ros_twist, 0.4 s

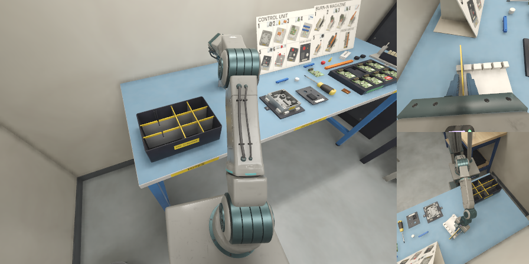R 767 -228 70, 28 -55 -79, -89 -46 0, 16. Camera -2 134 562, 61 -13 -78, -21 -98 0

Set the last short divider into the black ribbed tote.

twist: {linear: {x: 0.000, y: 0.001, z: 0.000}, angular: {x: 0.00, y: 0.00, z: 0.00}}
gripper: {position: 0.000}
